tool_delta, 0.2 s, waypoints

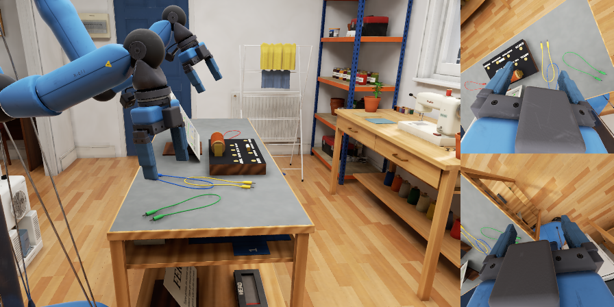R -127 235 657, 14 99 -1, -46 5 -89, 94. L -68 126 1150, 48 88 3, -50 30 -81, 94. Base. Camera 493, 0 31 95, 100 -1 0

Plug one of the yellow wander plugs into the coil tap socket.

R499497499500500500500 L497497501500500499500 B503486500
